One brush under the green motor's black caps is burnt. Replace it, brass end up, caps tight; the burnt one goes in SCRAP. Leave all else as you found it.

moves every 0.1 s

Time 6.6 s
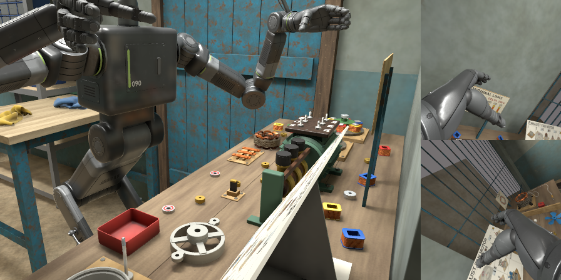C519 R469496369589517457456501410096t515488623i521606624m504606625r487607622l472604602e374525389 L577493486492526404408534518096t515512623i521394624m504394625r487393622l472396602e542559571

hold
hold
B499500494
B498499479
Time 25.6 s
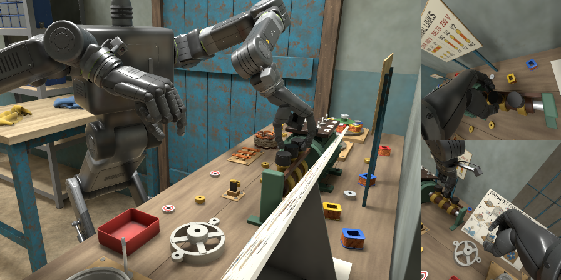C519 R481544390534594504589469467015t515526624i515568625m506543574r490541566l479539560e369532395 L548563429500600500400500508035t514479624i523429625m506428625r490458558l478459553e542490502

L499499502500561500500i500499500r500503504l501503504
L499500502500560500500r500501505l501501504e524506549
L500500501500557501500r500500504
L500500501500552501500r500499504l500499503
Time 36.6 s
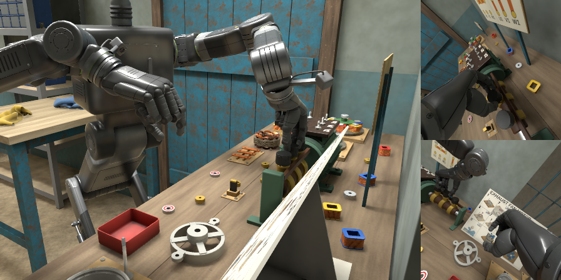C519 R481544390534594504589469467015t515526624i515568625m506543574r490541566l479539560e369531395 L548563429501600500449501414025t513474624i524434625m506434625r490457556l478459551e532503484

L501499502499471501500e484505484
L500499502500486501500
L501499501500495501500
hold
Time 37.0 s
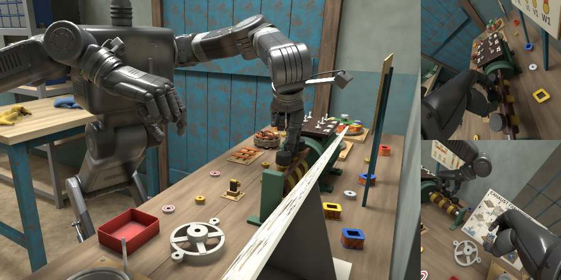C519 R481544390534594504589469467015t515526624i515568625m506543574r490541566l479539560e369531395 L548563430501600501473501404025t514474624i524434625m506434625r490457556l478458551e528504480

hold
L501499501499501501500t504482495i498507498m500508497
L501499501499502501500t502492498i499503499m500504499
L501499501499507501500t500501500i501500500m500499500
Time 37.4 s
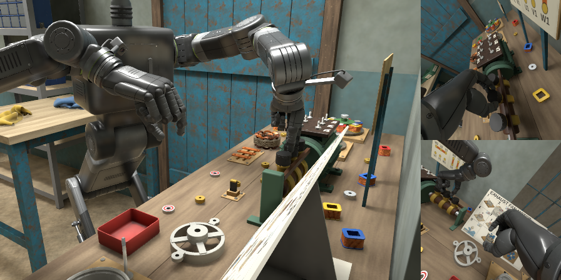C519 R481544390534594504589469467015t515526624i515568625m506543574r490541566l479539560e369531395 L548563430500600500471501404026t514474624i523433625m506433626r490457556l478458551e528504480

L501499501499515501500t500501500i501499500
L501498501499533501500t500501500i500498500m500498500e512481515
L500498501500550501500t500501500i500497500m500498500
L499498502500560500500t500503500i500496500m500497500
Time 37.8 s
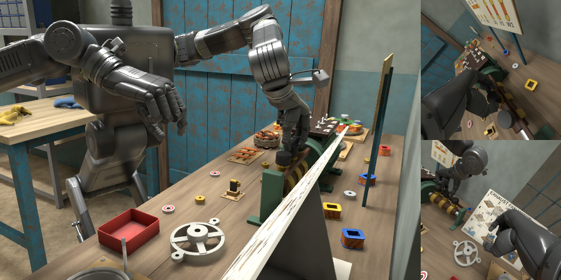C519 R481544390534594504589469467015t515526624i515568625m506543574r490541566l479539560e369531395 L548563429500600500427500432032t514477625i524430625m506431626r490457556l478458551e533497487

L499499502500562500500t500503500i500497500m500496500r500502504l501502503e523476536
L499498502500562501500r500501504l501503504
L499499502500561501500t501501500r500502507l500501503e525486544
L499499502500561501500t501500500r500500504l500500502
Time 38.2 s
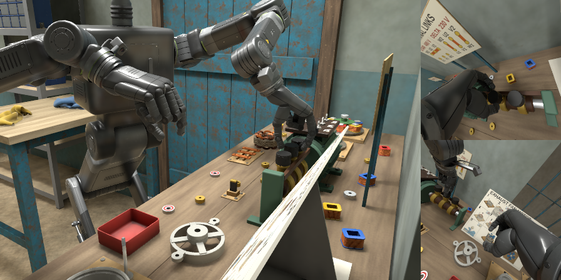C519 R481544390534594504589469467015t515526624i515568625m506543574r490541566l479539560e369531395 L548563429500600500401500512037t515479624i524428625m506427626r490459562l478460555e543489503

L499500502500561500500r500500503l500500502e525500549
L499500502500560500500r500500502
L499499501499557501500r500500502l500500502e519509544
L500499501499550501500r500500502l501500502
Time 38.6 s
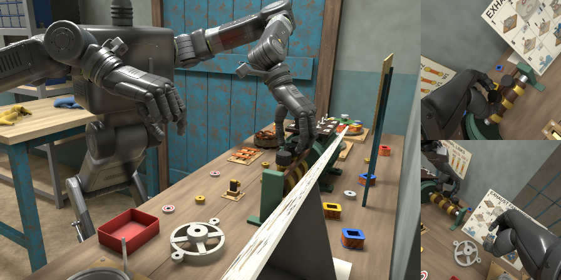C519 R481544390534594504589469467015t515526624i515568625m506543574r490541566l479539560e369531395 L548563430500600500441500581037t515479624i524428625m506427626r490459564l478460557e552491522

L501499501499543501500
L501500501500538501500r500501501l501500501
L501499500500537500500l500500501
L500499500499537500500
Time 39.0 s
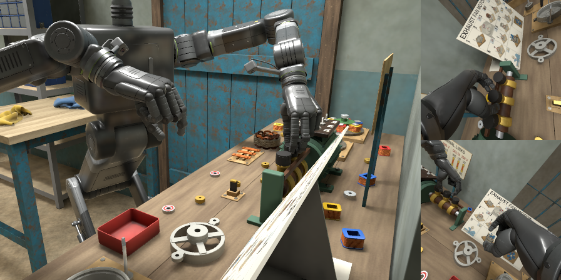C519 R481544390534594504589469467015t515526624i515568625m506543574r490541566l479539560e369531395 L548563430500600501492499600037t515479624i524428625m506427626r490460566l478460558e556497529

Re500501500 L500499501499536500500e508536503
L500499501500538500500l501501501e506545497
L500500501500543500500e502551486
L500500501500547500500e496549473
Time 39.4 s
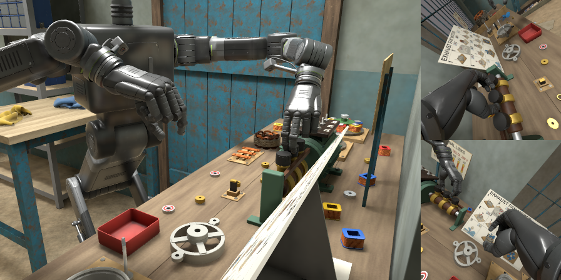C519 R481544390534594504589469467015t515526624i515568625m506543574r490541566l479539560e368531396 L548563430500600500546500589037t515479624i524428625m506427626r490460566l479461559e558513528

L499502501499544500500e493537468
L499499500499535500500
L499499501500522499500
L498499501500510499500m500499500
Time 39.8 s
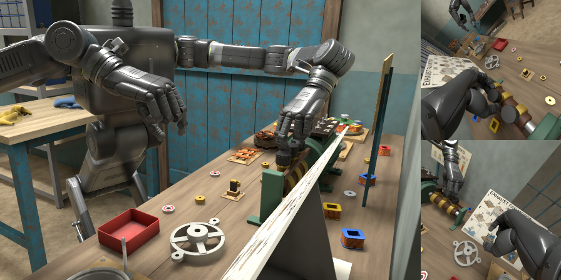C519 R481544390534594504589469467015t515526624i515568625m506543574r490541566l479539560e369531395 L548563430500600500579500562036t515479624i524428625m506428625r490460566l479461560e555522517

hold
Lm500499500
hold
Lt500496500i500503500m500503500
L500499501500499500500t500495500i500505500m500505500
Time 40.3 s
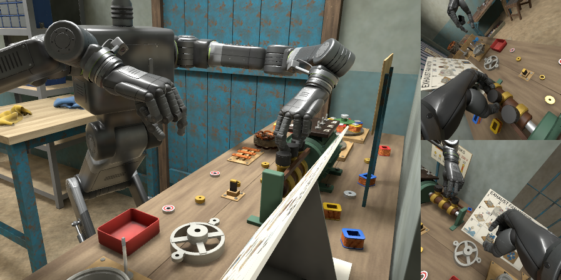C519 R481544390534594504589469467015t515526624i515568625m506543574r490541566l479539560e369531395 L548563430500600500579500561033t515477624i524429625m506429625r490460566l479461560e555522517

Lt500495500i500505500m500505500
L500499501500499500500t500495500i500505500m500505500
L500499501500498500500t500499500i499501500m500501500
L500499501500497500500t501492498i499504499m500503498r500500499l500500499
